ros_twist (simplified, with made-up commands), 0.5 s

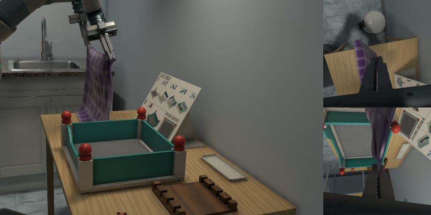R 565 -230 368, 18 -65 -74, 97 -1 23, 3. L 565 290 381, 23 0 -97, 97 0 23, 4. Base. Camera 162 -1752 565, 38 89 -25, 93 -38 5

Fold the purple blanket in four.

right_twist: {linear: {x: 0.169, y: 0.000, z: -0.149}, angular: {x: 0.00, y: 0.00, z: 0.00}}
right_gripper: {position: 0.000}
left_twist: {linear: {x: 0.167, y: 0.001, z: -0.151}, angular: {x: 0.00, y: 0.00, z: 0.00}}
left_gripper: {position: 0.000}
cmd_vel: {linear: {x: 0.000, y: 0.000}, angular: {z: 0.000}}
